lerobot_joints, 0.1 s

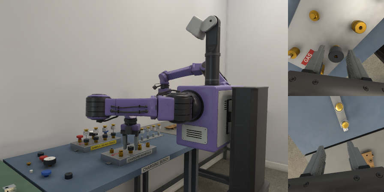R joints 142 33 19 71 113 94 -103, 577 -385 238, 0 0 -100, 98 -18 0, 50. L joints 91 43 82 115 -61 -100 -141, 435 119 65, 0 0 -100, -89 -45 0, 50. Torso joints 749. Base. Camera -340 908 405, 65 -75 -6, -76 -65 0
{"right_j1.pos": 141.9, "right_j2.pos": 33.3, "right_j3.pos": 19.4, "right_j4.pos": 71.3, "right_j5.pos": 113.5, "right_j6.pos": 93.5, "right_j7.pos": -102.5, "right_grip.pos": 53, "left_j1.pos": 90.9, "left_j2.pos": 43.4, "left_j3.pos": 82.2, "left_j4.pos": 114.6, "left_j5.pos": -61.3, "left_j6.pos": -100.1, "left_j7.pos": -141.3, "left_grip.pos": 53, "t1.pos": 748.9, "forward.pos": 0.0, "left.pos": 0.0, "turn_left.pos": 0.0}

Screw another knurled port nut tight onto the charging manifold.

{"right_j1.pos": 142.0, "right_j2.pos": 33.3, "right_j3.pos": 19.4, "right_j4.pos": 71.4, "right_j5.pos": 113.5, "right_j6.pos": 93.5, "right_j7.pos": -102.5, "right_grip.pos": 53, "left_j1.pos": 92.8, "left_j2.pos": 43.8, "left_j3.pos": 82.4, "left_j4.pos": 114.9, "left_j5.pos": -59.0, "left_j6.pos": -101.2, "left_j7.pos": -139.8, "left_grip.pos": 53, "t1.pos": 749.0, "forward.pos": 0.0, "left.pos": 0.0, "turn_left.pos": 0.0}
